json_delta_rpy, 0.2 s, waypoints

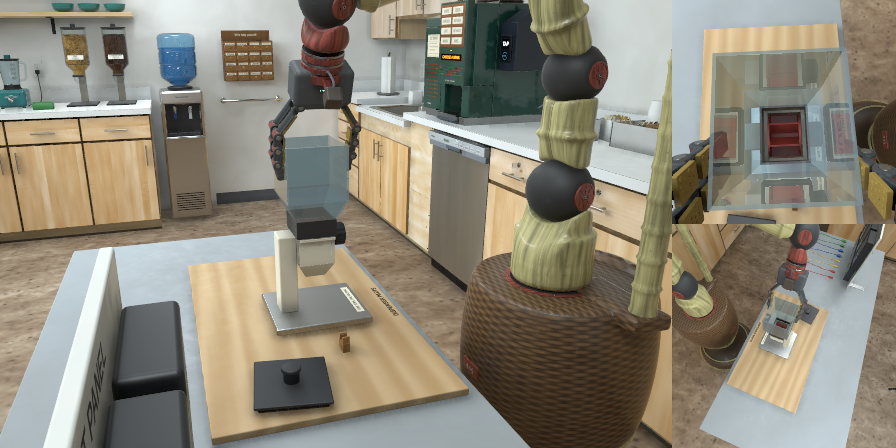R 538 23 296, 1 -37 -93, -100 -3 0, 105. Camera 744 945 496, -24 -92 -31, -97 26 -1

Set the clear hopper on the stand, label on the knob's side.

{"arm": {"position": {"x": 0.1, "y": -1.3, "z": 0.3}, "rotation": {"roll": -0.2, "pitch": 0.5, "yaw": 0.0}, "grip": 1.00}}
